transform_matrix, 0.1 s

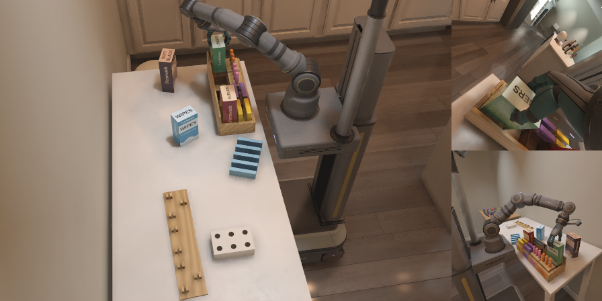R 335 -322 187, -1 0 -100, -100 -1 1, 47, tips 13 7 105, 18 66 105, 4 67 105. Base. Camera 529 1254 1373, -9 -64 -76, -99 14 1
matrix: 0.012 -1.000 -0.008 0.335 -1.000 -0.012 -0.001 -0.322 0.001 0.008 -1.000 0.187; gripper: 0.047; thumb: 0.013 0.007 0.105; index: 0.018 0.066 0.105; middle: 0.004 0.067 0.105
base: 0.000 0.000 0.000

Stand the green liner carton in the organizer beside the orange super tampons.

matrix: 0.003 -1.000 -0.008 0.335 -1.000 -0.003 -0.001 -0.321 0.001 0.008 -1.000 0.181; gripper: 0.032; thumb: 0.014 0.019 0.104; index: 0.018 0.058 0.104; middle: 0.004 0.063 0.104
